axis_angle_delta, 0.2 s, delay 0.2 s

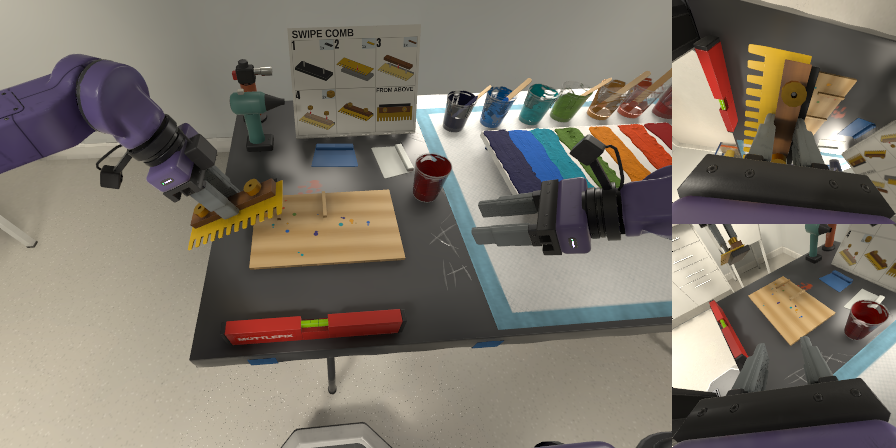R 409 -257 180, 41 71 -57, 87 -50 0, 46. L 489 134 174, 1 -43 -90, 100 0 1, 27. Base. Head -5 52. Camera 125 -7 565, 61 -5 -79, -9 -100 0

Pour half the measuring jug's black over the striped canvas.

right position: 0.0 0.0 0.0; rotation: -0.97 0.09 -0.24 0.1
left position: -3.0 9.1 4.2; rotation: -1.00 0.00 0.00 22.2; gripper: 0.0
base: 0.0 0.0 0.0
head: 0.1 -0.1
